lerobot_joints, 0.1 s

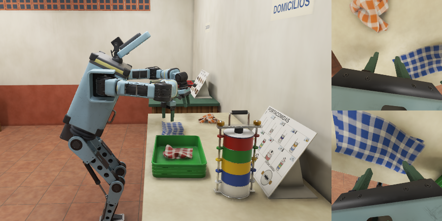R joints 113 26 -94 110 86 -86 54, 432 -71 93, -1 0 -100, 50 -87 -1, 85. L joints 115 30 -89 88 81 -80 23, 596 131 132, 21 -9 -97, -57 -82 -4, 45. Torso joints 411. Base. Camera 264 -1730 580, 9 96 -25, 100 -9 0
{"right_j1.pos": 113.4, "right_j2.pos": 26.4, "right_j3.pos": -93.9, "right_j4.pos": 110.3, "right_j5.pos": 86.4, "right_j6.pos": -85.9, "right_j7.pos": 54.4, "right_grip.pos": 77, "left_j1.pos": 114.6, "left_j2.pos": 30.3, "left_j3.pos": -88.9, "left_j4.pos": 88.2, "left_j5.pos": 81.2, "left_j6.pos": -79.5, "left_j7.pos": 23.2, "left_grip.pos": 41, "t1.pos": 410.6, "forward.pos": 0.0, "left.pos": 0.0, "turn_left.pos": 0.0}

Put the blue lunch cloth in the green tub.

{"right_j1.pos": 112.7, "right_j2.pos": 24.3, "right_j3.pos": -93.5, "right_j4.pos": 107.6, "right_j5.pos": 86.0, "right_j6.pos": -86.1, "right_j7.pos": 62.4, "right_grip.pos": 77, "left_j1.pos": 113.8, "left_j2.pos": 28.3, "left_j3.pos": -88.1, "left_j4.pos": 82.4, "left_j5.pos": 78.0, "left_j6.pos": -77.1, "left_j7.pos": 27.9, "left_grip.pos": 41, "t1.pos": 410.5, "forward.pos": 0.0, "left.pos": 0.1, "turn_left.pos": 0.0}
